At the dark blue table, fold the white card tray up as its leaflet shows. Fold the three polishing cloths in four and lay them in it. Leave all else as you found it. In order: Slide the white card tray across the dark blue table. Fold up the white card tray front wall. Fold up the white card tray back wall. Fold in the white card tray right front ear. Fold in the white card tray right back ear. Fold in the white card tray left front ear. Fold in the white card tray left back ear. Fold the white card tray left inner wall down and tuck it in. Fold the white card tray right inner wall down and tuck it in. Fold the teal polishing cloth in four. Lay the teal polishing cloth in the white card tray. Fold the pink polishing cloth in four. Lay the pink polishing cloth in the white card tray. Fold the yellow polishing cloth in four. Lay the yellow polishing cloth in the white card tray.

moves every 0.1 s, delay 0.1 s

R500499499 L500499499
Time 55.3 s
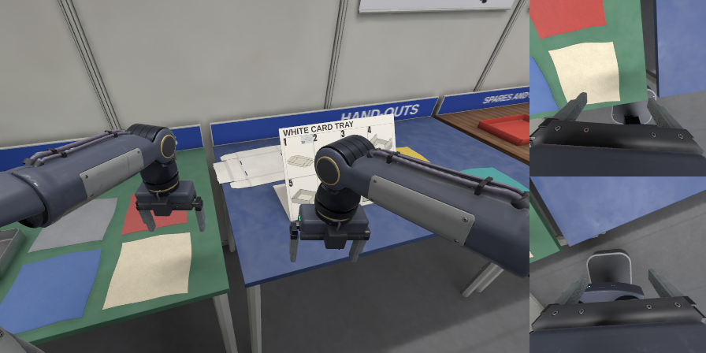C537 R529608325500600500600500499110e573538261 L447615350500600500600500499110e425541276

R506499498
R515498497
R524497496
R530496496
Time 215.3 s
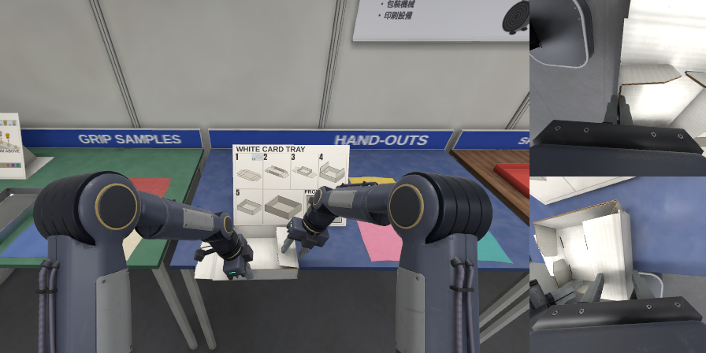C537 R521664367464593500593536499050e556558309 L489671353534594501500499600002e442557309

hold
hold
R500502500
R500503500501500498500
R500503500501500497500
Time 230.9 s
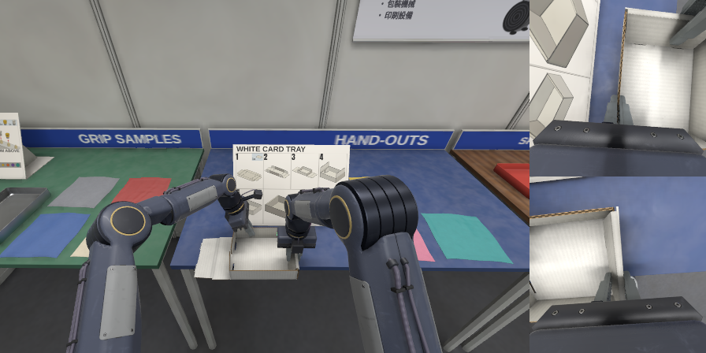C537 R523672367498600500600502499020e536560310 L489671393537593499499500400002e430592329

R505504499
R506504499500501498494
hold
hold
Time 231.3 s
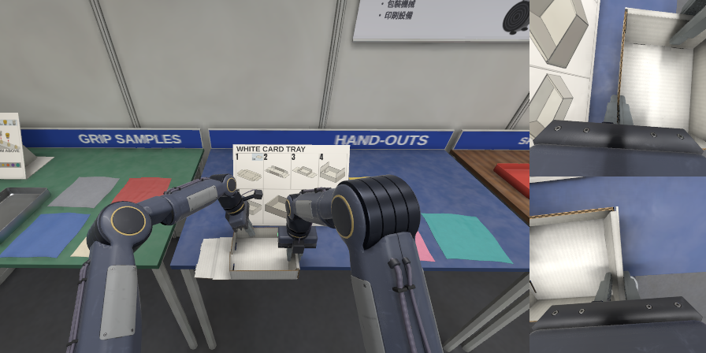C537 R523672367498600500600502499020e536560310 L489671393537593499500500400002e430592329

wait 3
R506503498500501497490
R506502498
R505500499
R505499499
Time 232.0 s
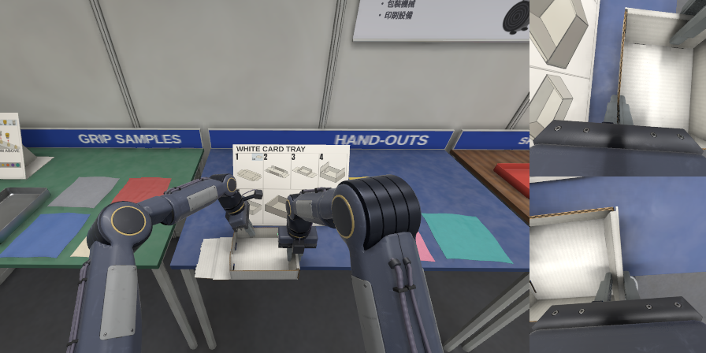C537 R523671367498600500600502499020e536560310 L489671393537593499499499400002e430592329

hold
R505499498
hold
hold
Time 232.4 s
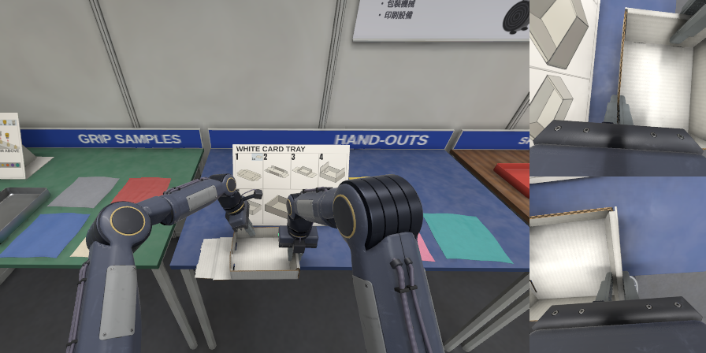C537 R523671367498600500600502499017e537560309 L490671393538593499499499400002e429592328

hold
hold
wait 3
R502500499500500496510
R501500500500500495512
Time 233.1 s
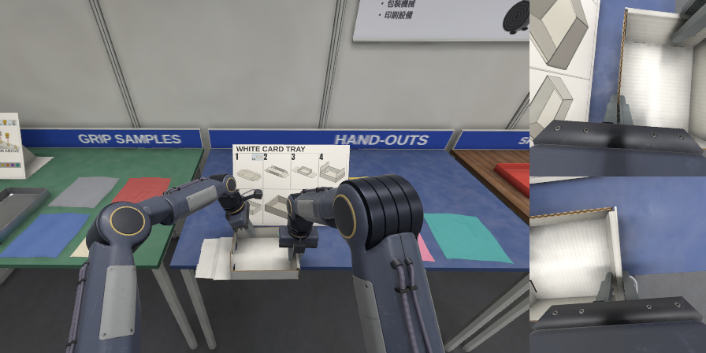C537 R523671367498600500600502499017e537560309 L490671392538593499499499400002e429592328

R500500500
R499500499500501497509
R499500499
R499501499
